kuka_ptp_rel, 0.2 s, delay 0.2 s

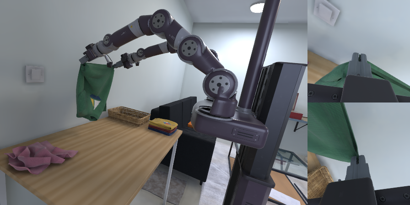R joints -4 33 29 47 2 9 -86, 770 -139 472, 88 7 -47, 47 -7 88, 3. L joints -4 48 -5 70 -3 4 29, 774 143 472, 88 -5 -47, 15 -91 38, 3. Torso joints 814. Base. Camera 70 758 463, 37 -91 -19, -91 -40 14

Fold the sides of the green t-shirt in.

R: PTP_REL {A1 0.04, A2 0.72, A3 0.04, A4 -0.22, A5 0.47, A6 0.09, A7 -0.43}
R: GRIP(3.0)
L: PTP_REL {A1 -0.01, A2 0.63, A3 0.20, A4 -0.27, A5 0.01, A6 0.06, A7 0.00}
L: GRIP(3.6)
